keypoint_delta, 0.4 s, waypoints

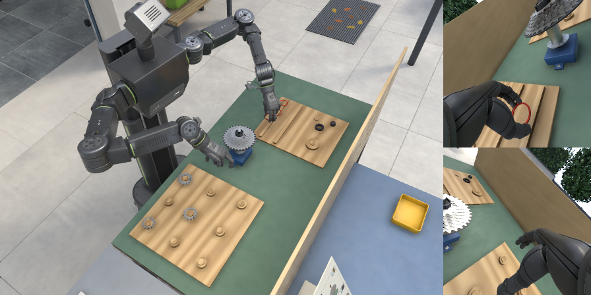R -55 1049 773, 1 100 0, 96 0 -28, 75, tips 13 -4 105, 20 83 105, 5 84 106, -8 34 56, -18 33 49. L 162 1190 1128, 0 100 -2, -36 2 93, 37, tips 13 -14 105, 20 -64 105, 5 -63 105, -9 -34 51, -18 -33 46. Base. Camera 1259, -3 78 63, 100 4 0

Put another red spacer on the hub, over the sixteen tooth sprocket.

R500500500496500501504500498t500500500i500500500m500499500r500500500l500500500 L442408420517498493466500515t500496500i500502500m500503500r500500500l500500501
